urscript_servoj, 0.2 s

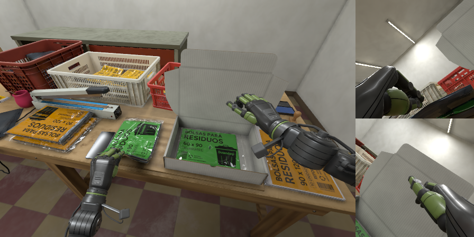R joints 69 59 -74 125 12 -41 70, 538 -125 1009, 61 29 -74, 67 32 67, 0, tips 64 96 80, 23 80 105, 5 84 111, -13 78 105, -31 68 91. L joints -29 7 11 122 3 12 7, 418 290 874, 94 6 -34, -34 -1 -94, 0, tips 14 -41 126, 23 -46 124, 7 -49 126, -10 -43 56, -22 -42 51. Torso joints 365. Base. Head 10 40. Camera 104 14 1344, 75 13 -64, 17 -99 0
servoj([1.2094, 1.0313, -1.2910, 2.1752, 0.2171, -0.7114, 1.2218]) # right
rq_move(255) # right
set_thumb([0.064, 0.096, 0.080]) # right
set_index([0.023, 0.080, 0.105]) # right
set_middle([0.005, 0.084, 0.111]) # right
set_ring([-0.013, 0.078, 0.105]) # right
set_little([-0.031, 0.068, 0.091]) # right
servoj([-0.4989, 0.1243, 0.1846, 2.1338, 0.0589, 0.2173, 0.1266]) # left
rq_move(255) # left
set_thumb([0.014, -0.041, 0.126]) # left
set_index([0.023, -0.046, 0.124]) # left
set_middle([0.007, -0.049, 0.126]) # left
set_ring([-0.010, -0.043, 0.056]) # left
set_little([-0.022, -0.042, 0.051]) # left
set_torso([0.365])
set_base([0.000, 0.000, 0.0000])
set_head([0.1734, 0.6976])

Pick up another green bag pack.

set_thumb([0.063, 0.096, 0.079]) # right
set_middle([0.005, 0.083, 0.111]) # right
set_ring([-0.013, 0.079, 0.105]) # right
set_little([-0.032, 0.069, 0.091]) # right
servoj([-0.5296, 0.1220, 0.1905, 2.1507, 0.0610, 0.2315, 0.1291]) # left
set_thumb([0.016, -0.058, 0.120]) # left
set_index([0.022, -0.042, 0.123]) # left
set_middle([0.006, -0.041, 0.122]) # left
set_ring([-0.010, -0.044, 0.056]) # left
set_little([-0.021, -0.041, 0.052]) # left
set_base([0.000, 0.000, 0.0001])
